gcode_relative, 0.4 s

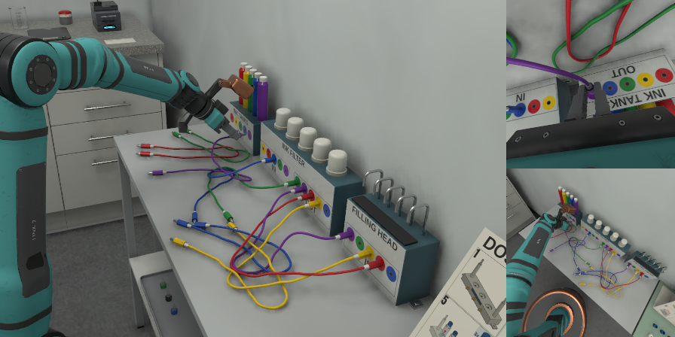R 660 471 71, 70 8 -70, -8 100 4, 13. Camera 240 -906 710, 29 84 -46, 95 -32 2

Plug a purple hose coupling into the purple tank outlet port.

G91 G1 X15.9 Y0.7 Z-1.1 A2.6 B0.3 C0.0 S0.3
